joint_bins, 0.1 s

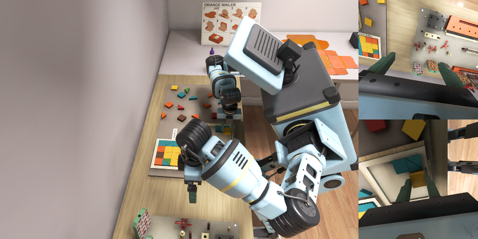R joints 109 19 -83 129 84 -98 19, 321 -34 868, 0 1 -100, -100 0 0, 35. L joints 161 66 -100 93 108 -116 30, 451 435 1124, 0 0 -100, 0 100 0, 110. Torso joints 358. Base. Camera 418 873 1831, 11 -70 -70, -99 -11 -4

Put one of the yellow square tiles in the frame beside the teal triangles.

127 127 127 127 126 129 127 61 128 128 128 128 128 128 128 255 128 128 128 128
